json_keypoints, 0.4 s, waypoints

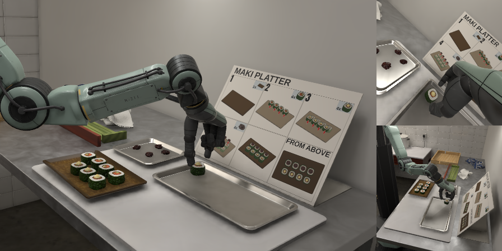R 695 -31 68, 0 0 -100, 82 57 0, 35, tips 19 19 149, 20 93 150, 8 52 89, -13 48 79. Base. Camera 302 -1022 473, 32 90 -29, 95 -32 7
{"arm": {"points": [695.1, -30.9, 187.5, 672.4, -46.6, 67.6, 717.2, -15.2, 67.5], "thumb": [19.4, 18.8, 148.7], "index": [19.6, 93.0, 149.9], "middle": [7.6, 52.3, 89.4], "ring": [-13.0, 48.4, 79.4]}, "base": [0.0, 0.0, 0.000]}

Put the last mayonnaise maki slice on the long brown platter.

{"arm": {"points": [695.1, -25.2, 162.2, 676.8, -37.9, 42.3, 713.0, -12.6, 42.2], "thumb": [19.4, 25.9, 148.8], "index": [19.8, 84.9, 149.9], "middle": [7.6, 52.4, 89.5], "ring": [-13.0, 48.3, 79.5]}, "base": [0.1, 0.0, 0.000]}
